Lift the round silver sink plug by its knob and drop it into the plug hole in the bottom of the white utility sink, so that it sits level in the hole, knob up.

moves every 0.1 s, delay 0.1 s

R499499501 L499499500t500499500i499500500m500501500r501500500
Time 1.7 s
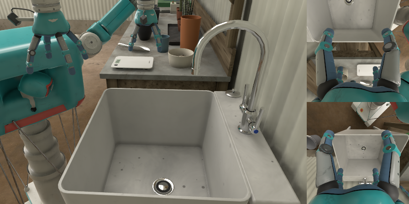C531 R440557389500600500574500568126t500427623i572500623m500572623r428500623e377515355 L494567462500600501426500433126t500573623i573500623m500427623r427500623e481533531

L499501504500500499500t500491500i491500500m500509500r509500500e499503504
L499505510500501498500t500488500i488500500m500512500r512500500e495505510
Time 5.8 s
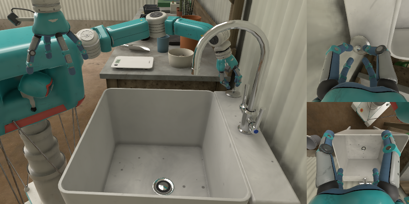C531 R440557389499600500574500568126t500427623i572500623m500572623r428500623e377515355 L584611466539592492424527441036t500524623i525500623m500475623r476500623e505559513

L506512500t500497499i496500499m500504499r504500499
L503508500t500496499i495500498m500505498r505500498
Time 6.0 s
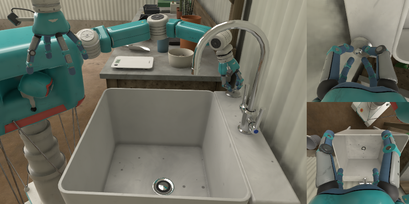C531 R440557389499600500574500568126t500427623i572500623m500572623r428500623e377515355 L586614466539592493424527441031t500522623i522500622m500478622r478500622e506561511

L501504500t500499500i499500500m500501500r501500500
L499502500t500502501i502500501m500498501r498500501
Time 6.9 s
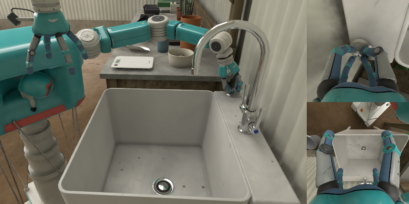C531 R440557389499600500574500568126t500427623i572500623m500572623r428500623e377515355 L587616466539592492424527441023t500518623i518500623m500482623r481500623e506563511

Lt500495500i494500500m500505500r505500500
Lt500498499i496500499m500503499r503500499
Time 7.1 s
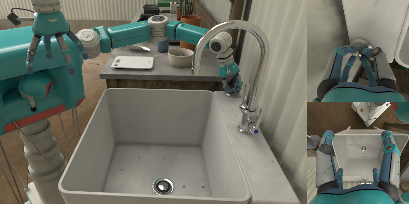C531 R440557389499600500574500568126t500427623i572500623m500572623r428500623e377515355 L586617465539592492424527441018t500515624i517500624m500484624r484500624e506563511

Lt500495497i491500496m500508496r508500496
Lt500494496i491500494m500509495r509500495
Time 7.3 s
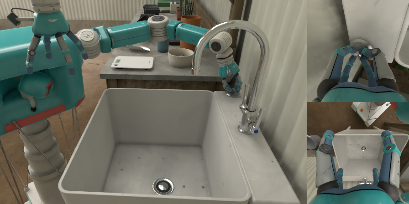C531 R440557389499600500574500568126t500427623i572500623m500572623r428500623e377515355 L586616466539592492424527441018t500515624i516500625m500484624r485500624e506563511

Lt500494497i491500495r508500496
Lt500497498i494500497m500505497r505500497
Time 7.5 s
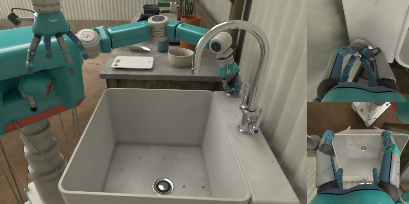C531 R440557389499600500574500568126t500427623i572500623m500572623r428500623e377515355 L587617466539592493424527441016t500515623i516500623m500485623r485500623e506563511

hold
Lm500505498
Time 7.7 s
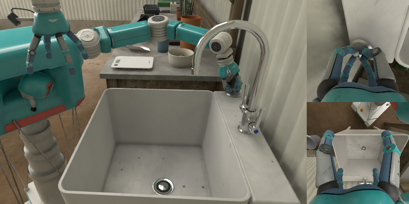C531 R440557389499600500574500568126t500427623i572500623m500572623r428500623e377515355 L587617466539592493424527441016t500515623i516500623m500485623r485500623e506563511

L499498500
L496494499
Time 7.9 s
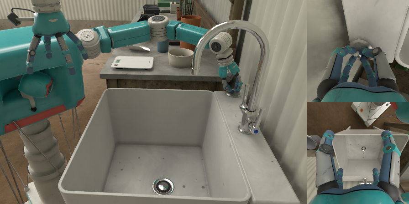C531 R440557389499600500574500568126t500427623i572500623m500572623r428500623e377515355 L587617466539592493424527441017t500515623i516500623m500485623r485500623e506563511

L492489498
L486483495
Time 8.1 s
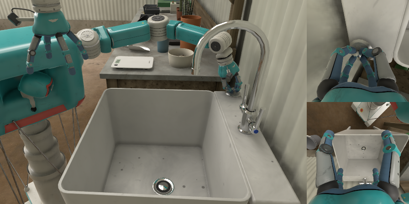C531 R440557389499600500574500568126t500427623i572500623m500572623r428500623e377515355 L586616465539592492424527441017t500515623i516500623m500485623r485500623e506563511

L479479492
L471476487500496500500
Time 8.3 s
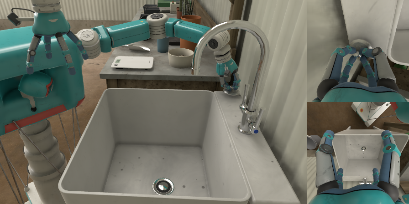C531 R440557389499600500574500568126t500427623i572500623m500572623r428500623e377515355 L582612464539592492424527441017t500515623i516500623m500485623r485500623e505561513

L463477483500492500500
L458482479500489500500
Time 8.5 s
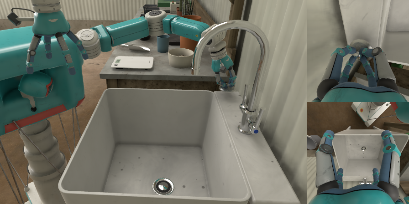C531 R440557389499600500574500568126t500427623i572500623m500572623r428500623e377515355 L575607461539592494426527438017t500515623i516500623m500485623r485500623e504558515

L456490476500487500500
L455499473500485500500
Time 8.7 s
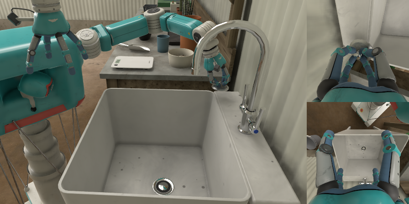C531 R440557389499600500574500568126t500427623i572500623m500572623r428500623e377515355 L566604456540592498432528432017t500515623i516500623m500485623r485500623e503556516

L456507472500484501500
L459514472499483501500e509505481
